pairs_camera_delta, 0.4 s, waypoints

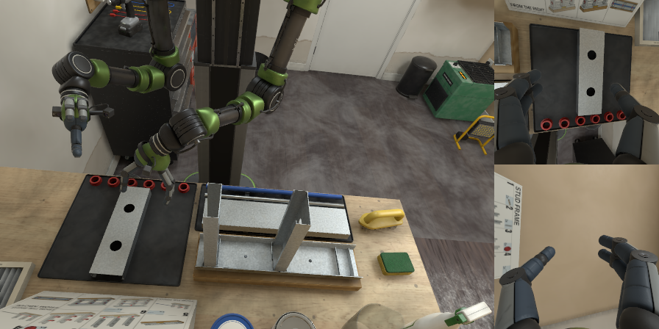R -359 -64 620, 45 52 -73, 25 -85 -46, 65, tips 0 -42 146, 12 41 147, -12 41 147. L -282 80 818, -30 86 41, -95 -27 -14, 103, tips 0 61 145, 12 -60 147, -12 -60 147. Base. Camera 1801, 10 -64 -76

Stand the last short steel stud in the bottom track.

R: position x=+0 y=+0 z=+0 rotation rx=-0.1 ry=-0.1 rz=+0.0 grip=+1 thumb thumb_x=+0 thumb_y=+0 thumb_z=+0 index index_x=+0 index_y=+1 index_z=+0 middle middle_x=+0 middle_y=+0 middle_z=+0 | L: position x=-100 y=+76 z=+64 rotation rx=-16.8 ry=+7.3 rz=-3.8 grip=-1 thumb thumb_x=+0 thumb_y=+0 thumb_z=+0 index index_x=+0 index_y=+1 index_z=+0 middle middle_x=+0 middle_y=+0 middle_z=+0
